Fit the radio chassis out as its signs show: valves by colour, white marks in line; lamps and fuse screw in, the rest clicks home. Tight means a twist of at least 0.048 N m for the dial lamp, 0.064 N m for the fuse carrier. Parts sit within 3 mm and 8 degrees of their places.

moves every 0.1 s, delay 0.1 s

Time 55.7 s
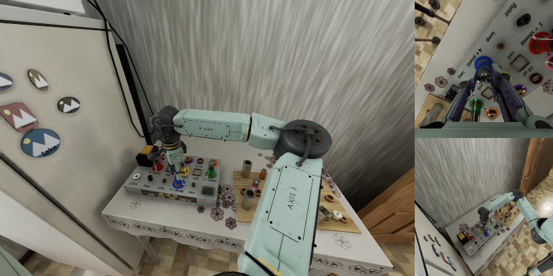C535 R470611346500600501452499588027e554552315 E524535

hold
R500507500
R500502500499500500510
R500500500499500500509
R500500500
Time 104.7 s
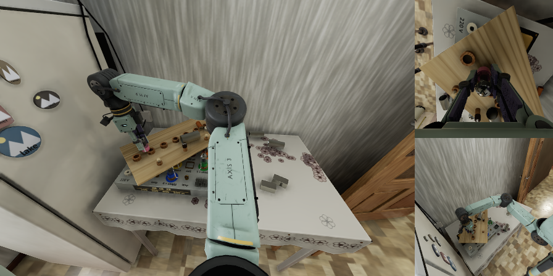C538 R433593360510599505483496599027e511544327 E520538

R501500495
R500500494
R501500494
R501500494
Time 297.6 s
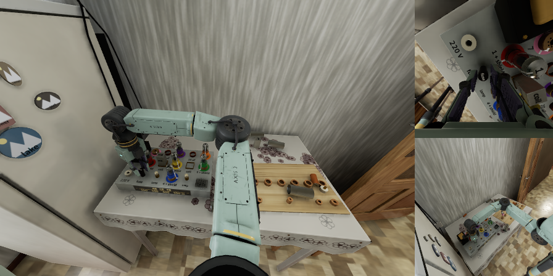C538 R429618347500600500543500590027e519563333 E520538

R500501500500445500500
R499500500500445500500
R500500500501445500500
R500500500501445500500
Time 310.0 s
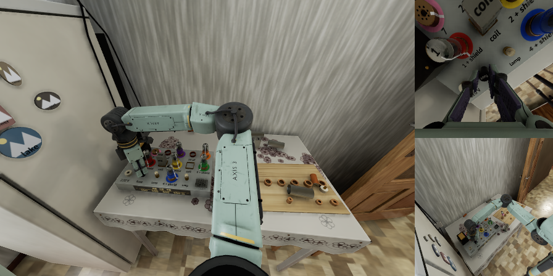C538 R429619347499600500565501424022e518552330 E520538

hold
R500498500
R500493500
R500486500500501499500e500503501
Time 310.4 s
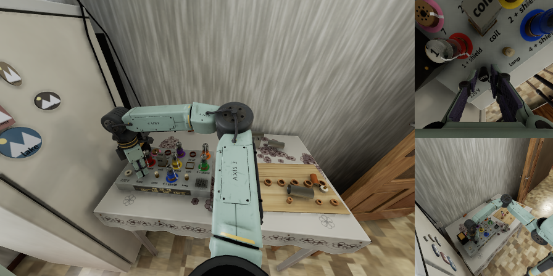C538 R429618347499600500565501424027e518551330 E520538

R501478500500504499500e499505502
R505472500500506500500
R518470499500507500500
R533471497500507500521
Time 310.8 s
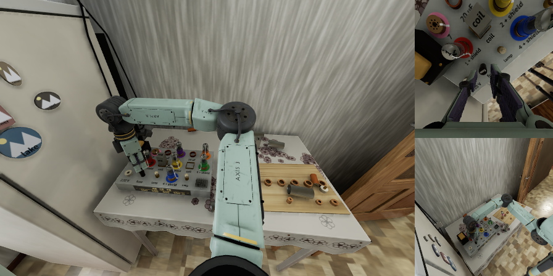C538 R431608347500600501560501420027e519551329 E520538

R544478495500507500500e541493487
R551484495499507500500e547508489
R554488495499507500500e549511486
R555491495499507499500
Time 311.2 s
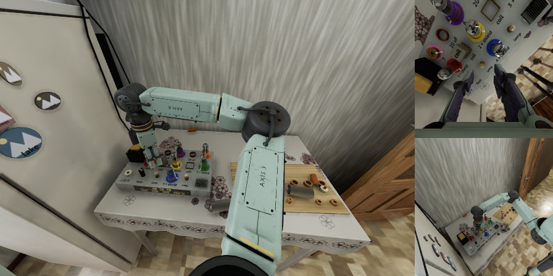C538 R451599345499600501551501414046e536549324 E520538

R557493494499508499500
R557494494499508500500
R556496495500507500500
R555497495500507499500
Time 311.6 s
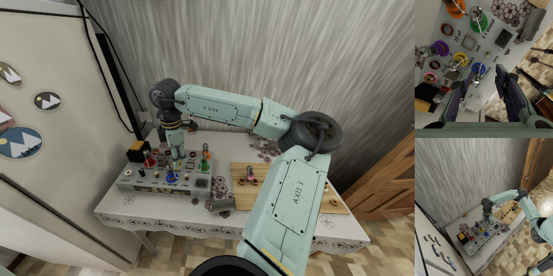C538 R475596342499600501540501409048e557549312 E520538

R556498494499507499500
R555498495499507499500
R555499495499507499500
R556500495499507499500
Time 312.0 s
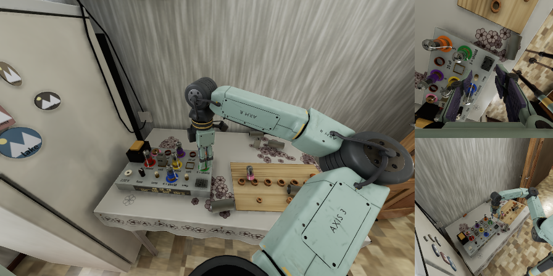C538 R500594340500600501530501405048e574551296 E520538

R555501495500507500500
R556501495500507500500e523505456
R555502494500507499500e518503458
R555503495500507499500e513496456
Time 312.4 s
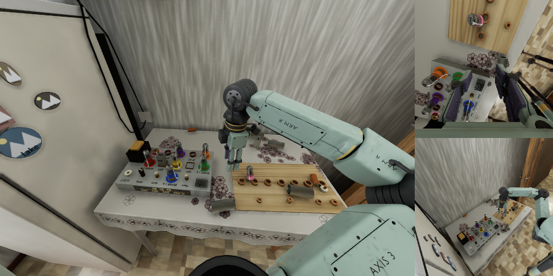C538 R524595337499600500520501402048e586555277 E520538

R555504495500507500500e509492456
R557504494500508499500e508500462
R556505494500508499500e508508468
R556507495500507500500e505506471
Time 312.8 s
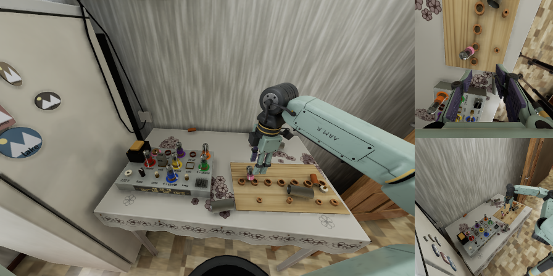C538 R548597334500600500509501400048e591555259 E520538

R555508495500507500500e501495470
R556509495500507499500e500496474
R554510495500507499500
R553513495500507499500
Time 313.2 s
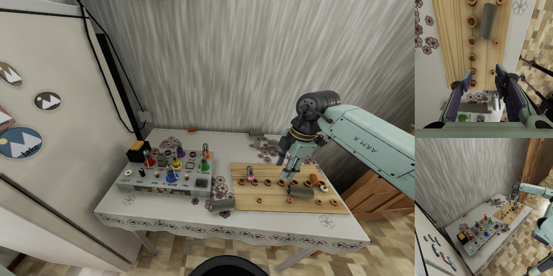C538 R573600332499600500498500400048e592555246 E520538

R552516495500508499500
R550519495500508499500
R539522497500507499500
R530524498500507499500
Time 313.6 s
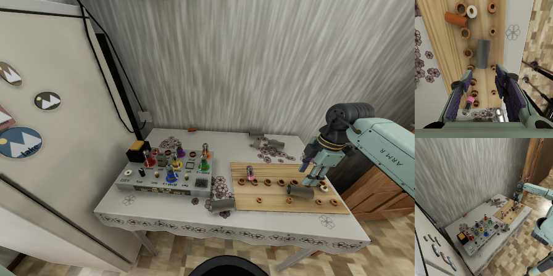C538 R595608329499600500487500401048e593560241 E520538

R516522499500507499500
R507518500500507499500
R501512501501505500500
R500506500501504500500
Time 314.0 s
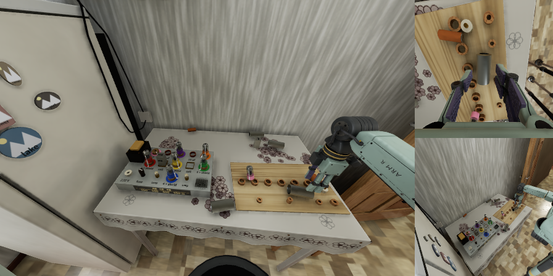C538 R601616329500600500477500403048e594564239 E520538

R500502500501502502500
R500501500501500505500
R500502500502500508500
R501502500503500510500
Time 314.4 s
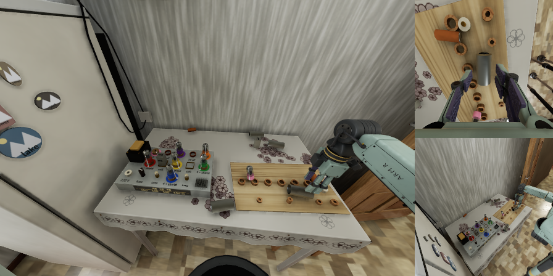C538 R601618329495600502475500403048e595566239 E520538

R501503500503500513500
R501504500504500515500
R501504500504500517500
R502504500505500519500
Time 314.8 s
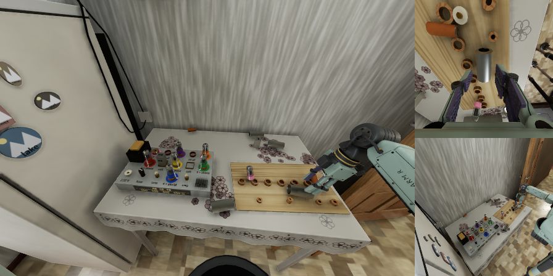C538 R602619329475597507474500403048e595572238 E520538

R502505500505500518500
R502505499504500517500
R501504500504500515500
R501503500503500513500
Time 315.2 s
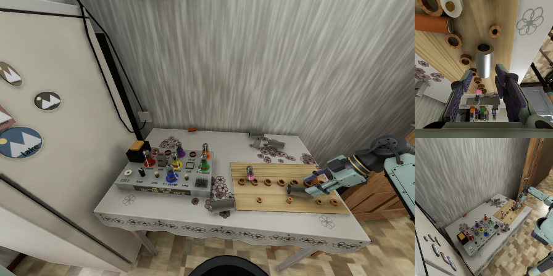C538 R603621328450585513474500403048e596582239 E520538

R501503500502500510500
R500502500502500507500
R500501500501500504500
R500500500501500502500
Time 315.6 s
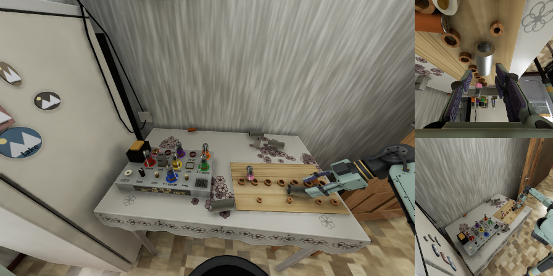C538 R603622329439577516474500403048e596587241 E520538

R500500500
hold
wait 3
R500504500
R500507500
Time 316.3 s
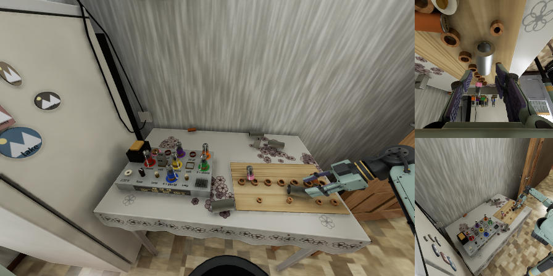C538 R603622328438577517474500403048e596588241 E520538

R499508500
R499508500
R500510500
R500512500
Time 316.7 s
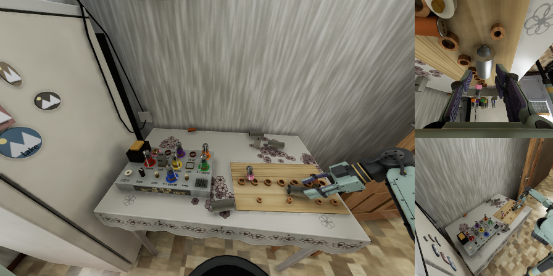C538 R602625329438577517474500403048e596589240 E520538

R500514500
R500514500
R500511500
R500507500
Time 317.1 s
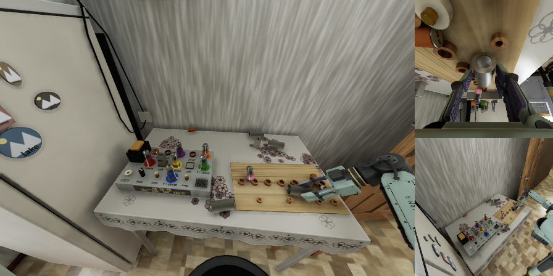C538 R602631329438577517474500403048e595592240 E520538

hold
hold
R500500500500500500483
hold
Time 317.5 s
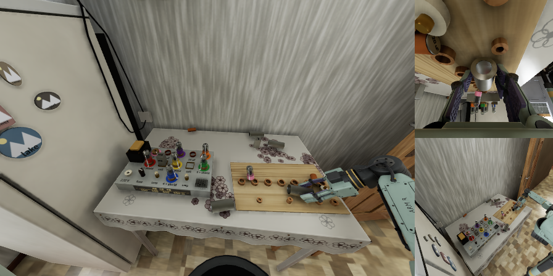C538 R602633329438577517474500403048e595593240 E520538

hold
hold
hold
hold
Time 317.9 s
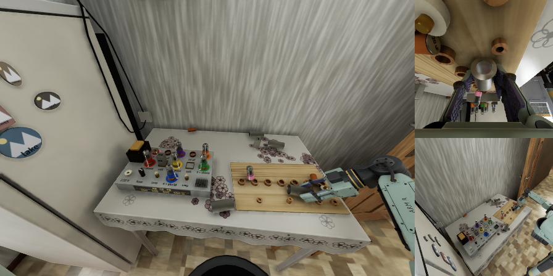C538 R602633329438577517474500403042e595593240 E520538

hold
hold
hold
hold
